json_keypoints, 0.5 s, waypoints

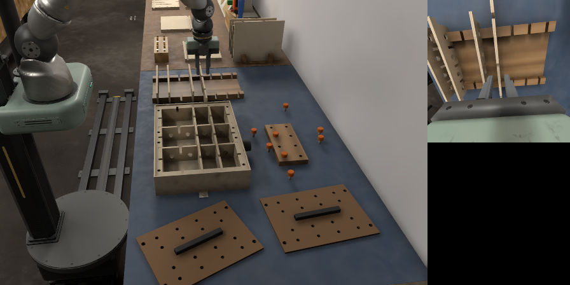R 539 130 850, 0 0 -100, 100 -2 0, 24. Base. Camera 397 -1096 1458, 12 79 -60, 99 -14 1
{"arm": {"points": [540.0, 130.0, 970.0, 517.3, 130.1, 850.1, 561.5, 129.2, 849.9]}, "base": [0.0, 0.0, 0.000]}

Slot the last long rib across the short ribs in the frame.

{"arm": {"points": [539.5, 129.3, 909.0, 516.9, 129.6, 789.1, 561.2, 128.6, 789.0]}, "base": [0.0, 0.2, 0.000]}
